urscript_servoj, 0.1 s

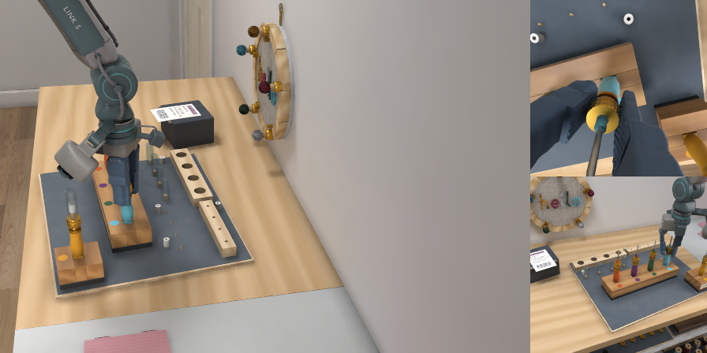R joints -15 35 118 1 27 -148, 490 124 117, 0 1 -100, -31 -95 -1, 21. Torso joints 249. Base. Camera 625 -1000 822, 11 86 -51, 99 -10 4
servoj([-0.2585, 0.6189, 2.0521, 0.0163, 0.4652, -2.5869])
rq_move(195)
set_torso([0.249])
set_base([0.000, 0.000, 0.0000])

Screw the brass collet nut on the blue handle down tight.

servoj([-0.2709, 0.6150, 2.0626, -0.0077, 0.4597, -2.1081])
rq_move(255)
set_base([0.000, 0.000, -0.0002])
